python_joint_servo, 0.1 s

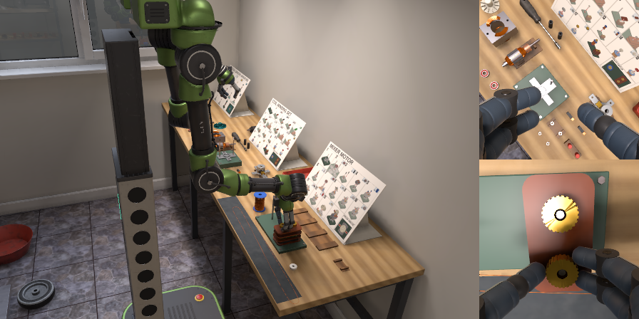R joints 3 -3 84 40 -87 78, 431 -159 94, 1 -1 -100, 7 -100 1, 23, tips 0 -20 145, 12 20 146, -12 20 146. L joints 52 8 122 46 -103 98, 438 545 404, 32 28 -91, 73 -68 5, 32, tips 0 25 145, 12 -24 147, -12 -24 147. Torso joints 819. Base. Camera -198 -1322 1074, 31 83 -47, 94 -34 3
right.servo_j([0.058, -0.046, 1.459, 0.700, -1.523, 1.361])
right.gripper.move(0.023)
right.move_thumb(0.000, -0.020, 0.145)
right.move_index(0.012, 0.020, 0.146)
right.move_middle(-0.012, 0.020, 0.146)
left.servo_j([0.902, 0.139, 2.136, 0.797, -1.794, 1.717])
left.gripper.move(0.032)
left.move_thumb(0.000, 0.025, 0.145)
left.move_index(0.012, -0.024, 0.147)
left.move_middle(-0.012, -0.024, 0.147)
torso.move(0.819)
base.move(0.000, 0.000, 0.000)

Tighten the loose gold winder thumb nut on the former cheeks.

right.servo_j([0.016, 0.062, 1.341, 0.554, -1.845, 0.917])
right.gripper.move(0.021)
right.move_thumb(0.000, -0.020, 0.144)
right.move_index(0.012, 0.019, 0.146)
right.move_middle(-0.012, 0.018, 0.146)
left.servo_j([0.903, 0.139, 2.136, 0.798, -1.795, 1.716])
left.gripper.move(0.031)
left.move_thumb(0.000, 0.024, 0.145)
left.move_index(0.012, -0.024, 0.146)
